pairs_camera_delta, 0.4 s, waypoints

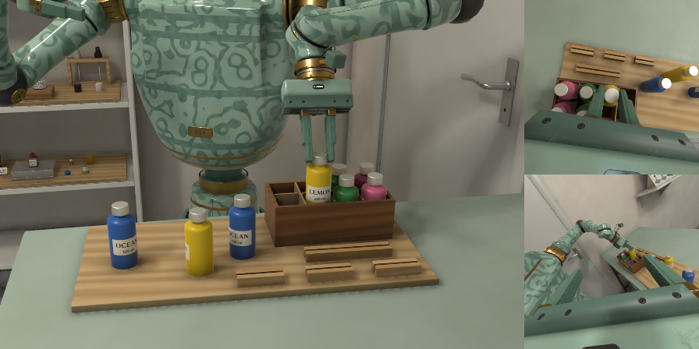R -290 -300 1120, 95 26 -16, -28 53 -80, 110. L 93 -32 1038, 4 99 -16, -100 2 -7, 24. Base. Camera 1370, 1 -93 -38

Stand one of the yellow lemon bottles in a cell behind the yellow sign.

R: position x=+0 y=+0 z=+0 | L: position x=+0 y=+35 z=+14 rotation rx=-0.1 ry=+0.5 rz=+0.3 grip=-5 | base forward=+0 left=+0 turn_left=+0.0
